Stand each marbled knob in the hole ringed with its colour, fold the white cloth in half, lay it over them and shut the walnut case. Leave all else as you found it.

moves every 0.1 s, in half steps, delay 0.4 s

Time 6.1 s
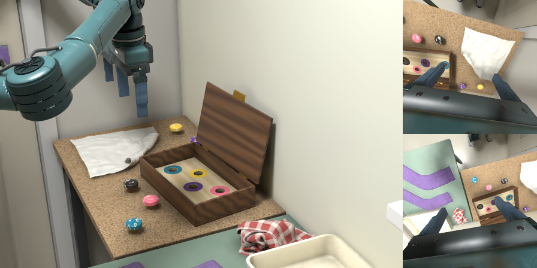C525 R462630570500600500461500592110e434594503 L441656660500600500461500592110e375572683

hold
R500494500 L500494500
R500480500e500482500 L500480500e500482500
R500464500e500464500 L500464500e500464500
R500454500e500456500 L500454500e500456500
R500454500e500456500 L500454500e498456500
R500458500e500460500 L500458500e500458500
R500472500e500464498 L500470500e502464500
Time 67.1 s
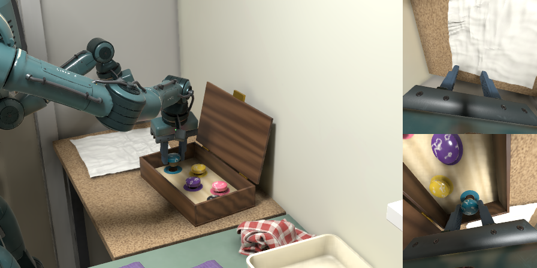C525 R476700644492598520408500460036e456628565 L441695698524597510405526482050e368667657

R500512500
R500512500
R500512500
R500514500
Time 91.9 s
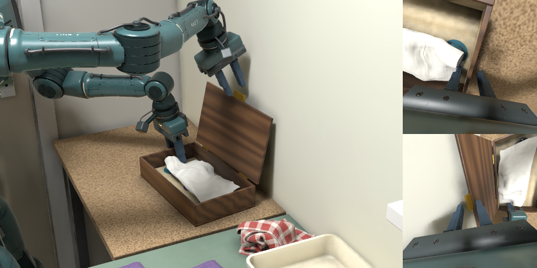C525 R517648636535592520421540454030e467596556 L477708655515599505452503588036e397653675

L493502503500500500500
L488500502
L490504500498500500500
L494508499
L496508501500500500500
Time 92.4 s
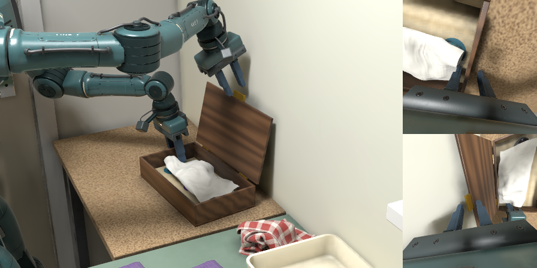C525 R517648636535592520421540454030e468596556 L477708656515599505452503588036e397653675

hold
hold
R482502487500500502470
R462508470499502504500
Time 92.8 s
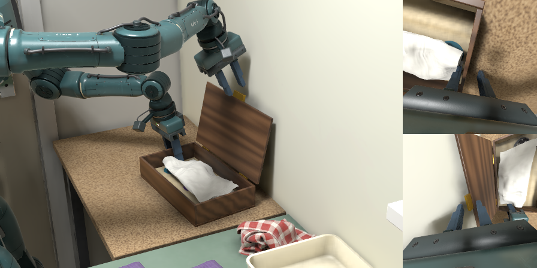C525 R517648636535592520421540454030e468596556 L475708656516599503452505588036e395654676

R461534451497504508500
R467562438494504513500
R476578433491504517500
R480582432491506519500
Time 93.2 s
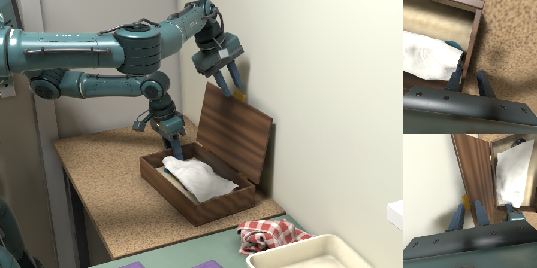C525 R513649633534592520420539454017e468596552 L475708656516599503452505587036e394654676

R482584434491506519500e493528467
R482582434491506519500e492526470
R484580435491506519500e490530472
R486580437493506517500e490530474
